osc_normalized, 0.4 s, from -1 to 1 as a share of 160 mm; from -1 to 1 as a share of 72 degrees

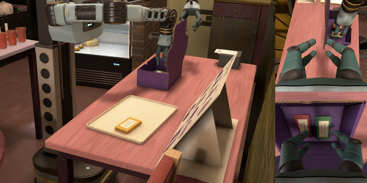R 488 35 872, 1 0 -100, 1 100 0, 59, tips 19 -38 131, 19 38 131, -19 38 131, -19 -38 131. L 564 187 1018, 14 -64 -76, -99 -11 -9, 25, tips 19 21 131, 19 -21 131, -19 -21 131, -19 21 131. Base. Camera 923 -1469 1366, -33 86 -39, 93 37 3

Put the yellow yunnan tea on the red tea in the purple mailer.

[-0.044, -0.683, 0.048, 0.000, 0.000, 0.000, -0.07, 0.000, 0.000, 0.000, 0.000, 0.000, 0.000, 0.000, 0.000, 0.000, 0.000, 0.000, 0.000, 0.000, 0.000, 0.000, 0.000, 0.000, 0.000, 0.54, 0.000, 0.000, 0.000, 0.000, 0.000, 0.000, 0.000, 0.000, 0.000, 0.000, 0.000, 0.000, 0.000, 0.000, 0.000]
